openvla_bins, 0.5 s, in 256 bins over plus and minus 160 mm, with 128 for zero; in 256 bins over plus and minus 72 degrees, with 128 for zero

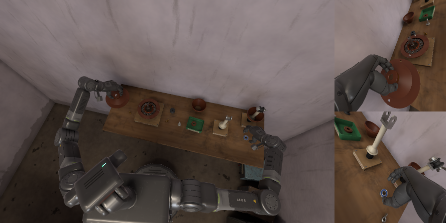R 512 157 1113, -1 40 92, -25 -89 38, 50, tips 15 14 125, 24 79 125, 6 80 126, -10 40 66, -21 39 60. L -325 -104 1123, 1 41 91, -86 47 -21, 37, tips 16 -20 124, 24 -71 125, 7 -73 125, -10 -43 56, -22 -42 51. Base. Camera 1988, -1 -42 -91

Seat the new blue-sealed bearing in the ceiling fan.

140 132 152 126 130 128 134 128 128 128 128 128 128 128 128 128 128 128 128 128 128 128 128 128 128 128 128 128 58 128 128 128 128 128 128 128 128 128 128 128 128 128 128 128 128 128 128
